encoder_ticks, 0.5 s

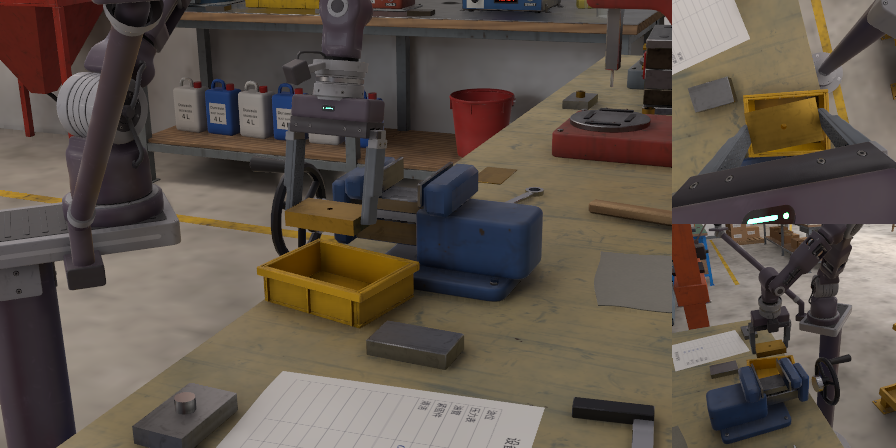R joints -35 39 -57 120 29 47 -82, 374 -98 129, -16 -15 -98, -68 73 0, 100. Camera 20 -1264 527, 28 90 -32, 95 -31 -4
1647,2497,1399,3409,2383,2586,1117,100

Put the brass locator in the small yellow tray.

1681,2538,1417,3401,2426,2589,1175,86
